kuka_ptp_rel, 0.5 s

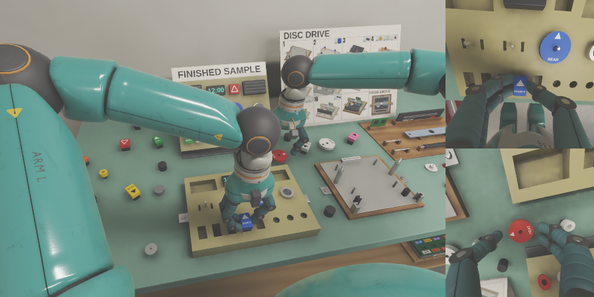R joints 128 56 -94 91 105 -79 -21, 560 -119 833, 0 0 -100, 16 99 0, 56, tips 0 -37 145, 12 36 147, -12 37 146. L joints 140 53 -93 129 -75 72 11, 354 41 852, 1 -1 -100, 0 -100 1, 17, tips 0 18 145, 12 -16 147, -12 -16 147. Torso joints 337. Base. Camera 69 153 1319, 73 -16 -67, -20 -98 1

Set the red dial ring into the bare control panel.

R: PTP_REL {A1 -1.02, A2 -0.23, A3 -0.19, A4 0.11, A5 -0.82, A6 0.90, A7 0.18}
R: GRIP(40.4)
R: SET_thumb({thumb_x 0.0, thumb_y 9.0, thumb_z 0.0})
R: SET_index({index_x 0.0, index_y -8.6, index_z -0.7})
R: SET_middle({middle_x 0.0, middle_y -8.6, middle_z 0.1})
L: PTP_REL {A1 -0.41, A2 -0.25, A3 -0.26, A4 0.00, A5 -0.63, A6 -0.25, A7 0.23}
L: GRIP(23.6)
L: SET_thumb({thumb_x 0.0, thumb_y 14.4, thumb_z 3.7})
L: SET_index({index_x 0.0, index_y -11.4, index_z 3.0})
L: SET_middle({middle_x 0.0, middle_y -10.5, middle_z 2.1})
